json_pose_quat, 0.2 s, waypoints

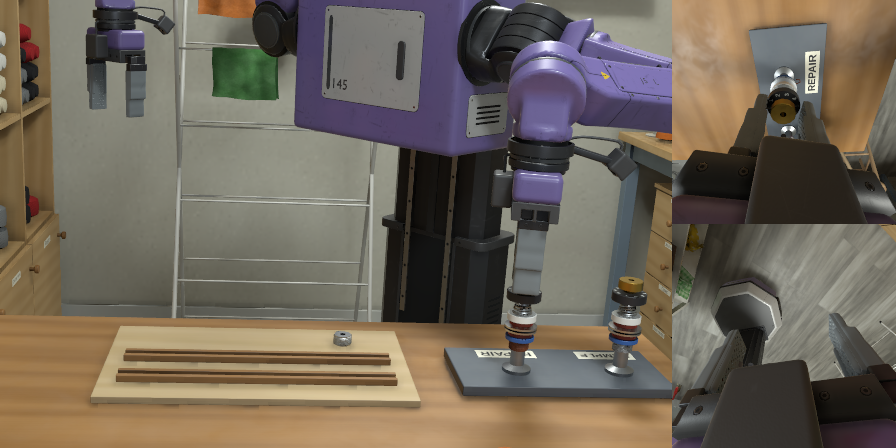R 362 -340 219, 0 0 -100, 0 -100 0, 94. L 365 442 125, 0 0 -100, -85 -53 0, 36. Base. Camera 1221 926 420, -72 -65 -25, -68 73 5
{"right": {"position": [0.362, -0.340, 0.219], "rotation": [0.000, -1.000, 0.000, 0.000], "gripper": 0.094}, "left": {"position": [0.365, 0.442, 0.125], "rotation": [0.001, 0.874, -0.485, 0.001], "gripper": 0.036}, "base": [0.000, 0.000, 0.000]}

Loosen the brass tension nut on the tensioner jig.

{"left": {"position": [0.365, 0.443, 0.126], "rotation": [0.001, 0.697, -0.717, 0.001]}}
